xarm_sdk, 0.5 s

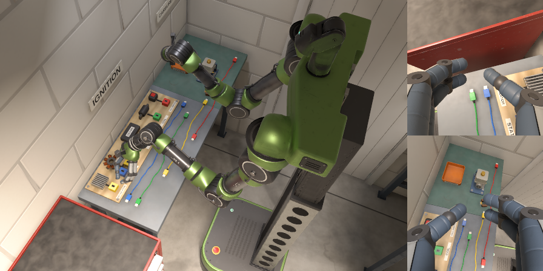R 583 -303 395, 0 -72 -69, -94 -24 25, 22, tips 0 -20 146, 12 19 147, -12 19 147. L 585 263 217, 2 72 -69, 93 -27 -25, 21, tips 0 20 146, 12 -18 146, -12 -18 146. Base. Camera 88 824 1631, 16 -52 -84, -92 -38 6
right.set_servo_cartesian([583.0, -302.6, 395.5, 160.2, -42.5, -62.2])
right.set_gripper_position(150)
right.move_thumb(0.0, -20.2, 145.7)
right.move_index(11.5, 19.2, 146.8)
right.move_middle(-11.5, 19.2, 146.8)
left.set_servo_cartesian([585.3, 263.0, 216.7, -160.0, -42.3, 60.2])
left.set_gripper_position(144)
left.move_thumb(0.0, 20.1, 145.6)
left.move_index(11.5, -18.4, 146.3)
left.move_middle(-11.5, -18.4, 146.3)
base.move(0.0, 0.0, 0.0)

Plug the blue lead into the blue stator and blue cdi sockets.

right.set_servo_cartesian([583.0, -302.9, 338.6, 160.3, -42.5, -62.2])
right.move_thumb(0.0, -19.8, 145.8)
right.move_index(11.5, 19.2, 147.0)
right.move_middle(-11.5, 19.2, 147.0)
left.set_servo_cartesian([584.4, 263.2, 160.6, -160.1, -42.3, 60.3])
left.set_gripper_position(146)
left.move_thumb(0.0, 20.2, 144.9)
left.move_index(11.5, -18.7, 146.2)
left.move_middle(-11.5, -18.7, 146.2)
base.move(0.0, 0.1, 0.0)
